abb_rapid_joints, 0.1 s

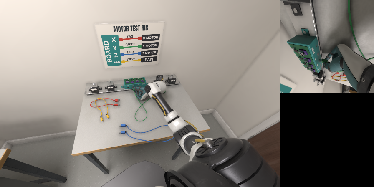R joints 19 27 87 49 -62 145, 607 -340 39, 87 48 -11, -7 -9 -99, 1, tips 16 36 124, 16 59 126, 7 45 63, -10 43 56, -22 42 51. Torso joints 349. Base. Head -32 45. Camera 77 -48 631, 58 -37 -72, -53 -85 2
MoveAbsJ [18.5,26.5,86.7,48.9,-62.3,145.2], vmax, fine, tool0;
g_MoveTo 0.9;
Set_thumb [16.4,35.9,124.4];
Set_index [15.7,58.6,125.5];
Set_middle [6.5,45.0,62.8];
Set_ring [-9.9,43.0,55.8];
Set_little [-22.2,42.2,51.0];
Set_torso [349.3];
Set_base [0.0,0.0,0.0];
Set_head [-31.9,44.5];

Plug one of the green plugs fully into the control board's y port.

MoveAbsJ [19.5,26.2,85.5,48.9,-62.5,144.6], vmax, fine, tool0;
g_MoveTo 0.0;
Set_thumb [17.5,42.5,123.0];
Set_index [16.6,51.1,123.3];
Set_middle [6.4,45.2,63.5];
Set_ring [-9.9,43.1,56.8];
Set_little [-21.2,41.2,51.0];
Set_base [-0.2,0.0,0.0];
